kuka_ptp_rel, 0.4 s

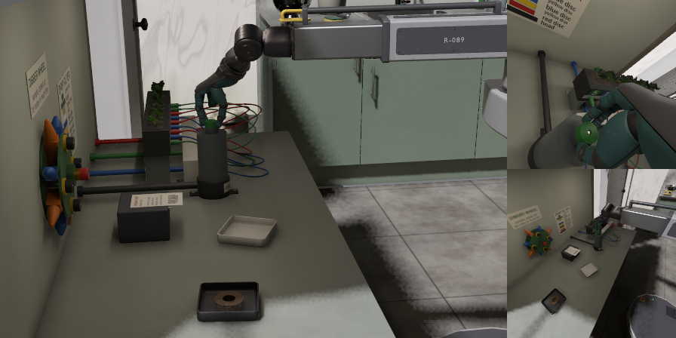R joints 10 89 181 -23 -59 41, 792 -175 993, 0 0 -100, 72 -69 0, 26, tips 14 25 122, 25 66 123, 8 68 124, -8 28 65, -17 31 56. Torso joints 705. Camera 906 1580 1486, -12 -94 -33, -99 13 -2

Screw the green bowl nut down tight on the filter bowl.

PTP_REL {A1 0.06, A2 0.16, A3 -0.7, A4 0.30, A5 0.08, A6 -0.29}
GRIP(34.8)
SET_thumb({thumb_x 0.1, thumb_y -2.7, thumb_z 0.2})
SET_index({index_x -1.1, index_y 4.9, index_z 0.2})
SET_middle({middle_x -0.6, middle_y 4.2, middle_z 0.2})
SET_ring({ring_x 0.5, ring_y 0.0, ring_z 2.6})
SET_little({little_x 0.8, little_y -0.1, little_z 2.2})
